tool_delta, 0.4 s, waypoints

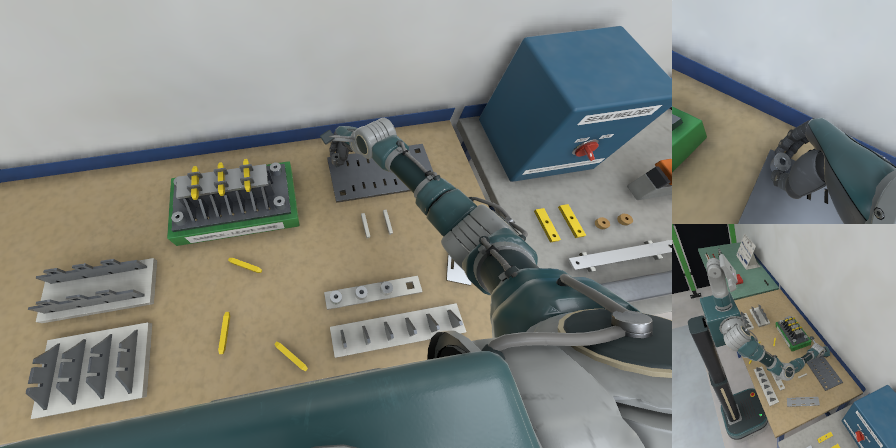R 1 711 555, -27 96 -5, -17 0 99, 19, tips 15 28 124, 24 62 126, 6 63 125, -10 43 56, -22 41 51. Base. Head -10 64. Camera 742, 0 90 44, 100 0 0

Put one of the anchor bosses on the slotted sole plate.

R498500504500500500486t501520494i498489496m500492497r500500500l500500500 B499499500 E500499
